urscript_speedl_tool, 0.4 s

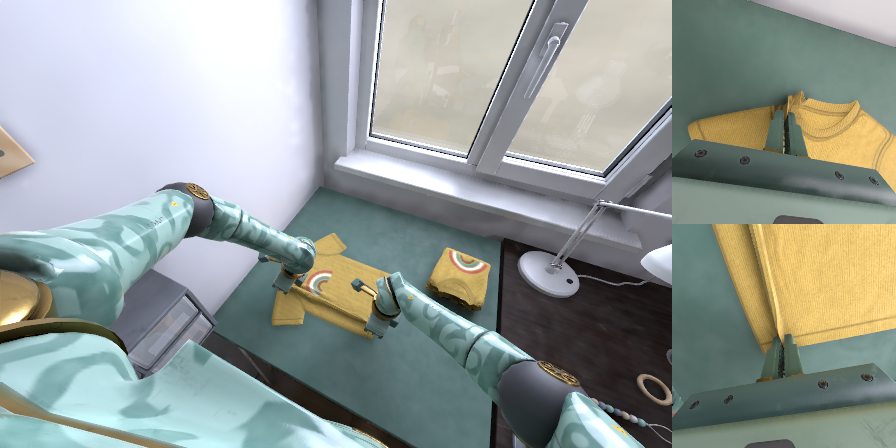R 104 719 285, -12 99 6, 43 0 90, 4. L -161 717 412, -34 93 14, 41 1 91, 4. Base. Camera 734, 0 73 68, 100 0 0

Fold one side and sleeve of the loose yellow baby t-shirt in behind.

speedl(in_tool([-0.038, 0.006, -0.069, 0.02, 0.01, 0.00]), a=5) # right
rq_move(255) # right
speedl(in_tool([-0.022, -0.006, -0.077, 0.00, 0.00, 0.00]), a=5) # left
rq_move(255) # left
set_base([0.000, 0.000, 0.000])
